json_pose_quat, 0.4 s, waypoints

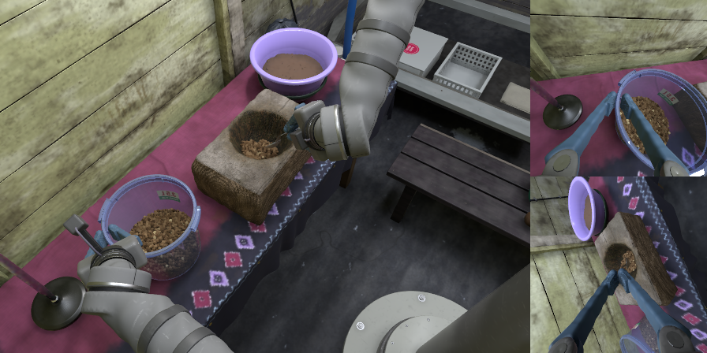R 557 -71 226, 56 -42 -71, -66 30 -69, 0. L 763 298 159, 70 -35 -61, -45 -89 0, 9. Camera 306 434 850, 31 -49 -81, -85 -52 -2
{"right": {"position": [0.557, -0.071, 0.226], "rotation": [0.140, -0.478, 0.793, -0.352], "gripper": 0.000}, "left": {"position": [0.763, 0.298, 0.159], "rotation": [0.102, 0.875, -0.205, 0.427], "gripper": 0.009}}

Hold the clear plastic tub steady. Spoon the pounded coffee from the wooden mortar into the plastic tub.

{"right": {"position": [0.561, -0.077, 0.177], "rotation": [0.132, -0.479, 0.799, -0.340]}, "left": {"rotation": [0.100, 0.874, -0.208, 0.427], "gripper": 0.000}}
